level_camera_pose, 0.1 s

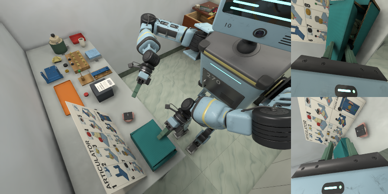R -52 587 451, -42 57 -70, -7 76 65, 40. L 90 694 268, -63 64 -44, 52 77 37, 35. Base. Camera 781, 1 80 60, 100 -1 0
R487647363458557430493576565040 L522674317437564456552577537035 B500500500

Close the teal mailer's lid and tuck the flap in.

R487647363458557429494576565040 L523673317445574462561567543034
